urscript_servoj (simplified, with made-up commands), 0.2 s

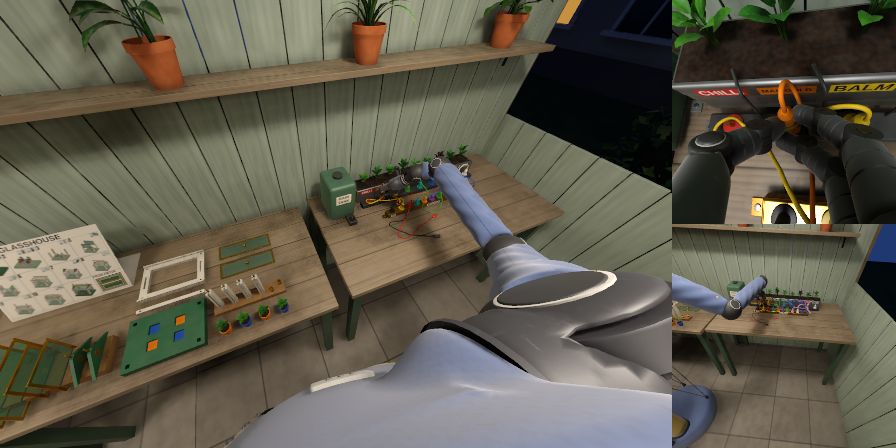R joints 24 46 -6 71 -59 -27 158, 892 -661 925, 57 12 -81, -5 -98 -19, 0, tips 0 -10 176, 15 17 180, -15 1 174. Torso joints 920. Base. Camera 128 -41 1733, 61 -26 -75, -40 -92 0
servoj([0.4132, 0.8102, -0.1109, 1.2348, -1.0281, -0.4759, 2.7623])
rq_move(255)
set_thumb([0.000, -0.010, 0.176])
set_index([0.015, 0.017, 0.180])
set_middle([-0.015, 0.001, 0.174])
set_torso([0.920])
set_base([0.000, 0.000, 0.0000])

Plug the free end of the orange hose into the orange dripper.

servoj([0.3841, 0.8122, -0.1003, 1.2497, -0.9895, -0.4485, 2.7259])
set_thumb([0.000, 0.005, 0.169])
set_index([0.015, -0.004, 0.172])
set_middle([-0.015, -0.003, 0.172])
set_base([0.000, 0.000, 0.0004])
